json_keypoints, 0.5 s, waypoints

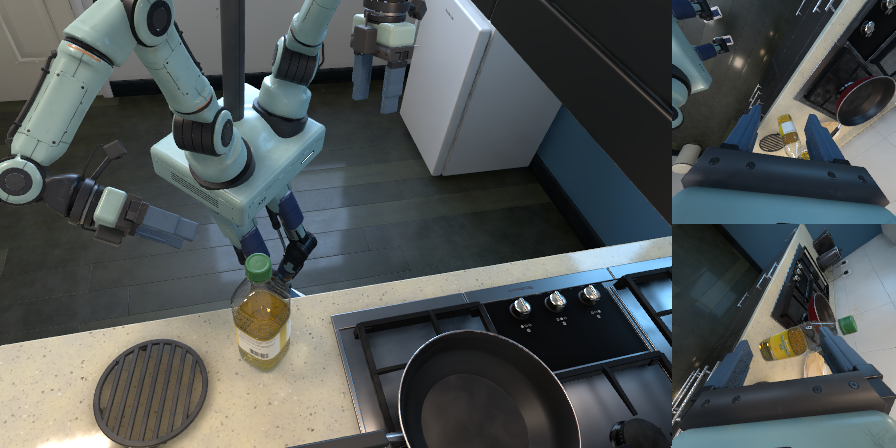R 181 -448 1117, 77 46 -45, 57 -17 80, 94. L 327 -120 1252, 15 -24 -96, 90 -36 23, 62. Camera 583 -732 1702, -28 58 -76, 85 52 8
{"right": {"points": [88.6, -503.1, 1170.9, 147.8, -438.1, 1071.3, 213.2, -457.6, 1162.6]}, "left": {"points": [309.1, -92.1, 1367.6, 364.3, -135.2, 1261.9, 290.2, -105.7, 1242.9]}}

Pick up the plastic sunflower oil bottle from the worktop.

{"right": {"points": [106.5, -493.8, 1088.3, 198.3, -410.5, 1040.7, 238.7, -498.7, 1100.5]}, "left": {"points": [316.3, -120.4, 1356.8, 352.6, -196.9, 1262.4, 328.0, -125.4, 1230.6]}}
